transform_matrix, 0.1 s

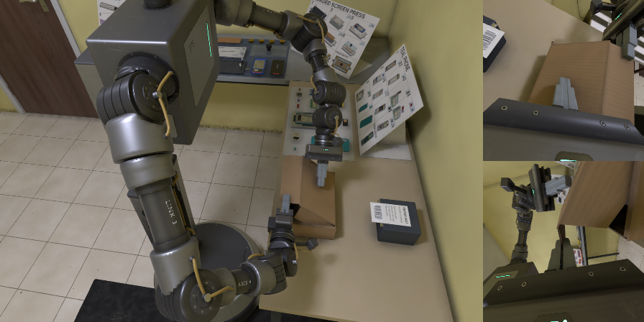R 370 -94 156, 1 100 0, 2 0 -100, 2. L 475 5 131, -1 -71 -71, -99 -10 12, 0. Base. Camera 376 -703 981, -15 67 -73, 99 16 -5
right matrix: 1.000 0.017 0.009 0.370 -0.009 0.001 1.000 -0.094 0.017 -1.000 0.001 0.156; gripper: 0.002
left matrix: 0.155 -0.988 -0.009 0.475 -0.701 -0.103 -0.705 0.005 0.696 0.116 -0.709 0.131; gripper: 0.000
base: 0.000 0.000 0.000

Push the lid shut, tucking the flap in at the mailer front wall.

right matrix: 0.952 0.307 0.017 0.375 -0.017 -0.003 1.000 -0.094 0.307 -0.952 0.003 0.149; gripper: 0.000
left matrix: 0.155 -0.988 -0.012 0.473 -0.703 -0.101 -0.704 0.005 0.694 0.118 -0.710 0.130
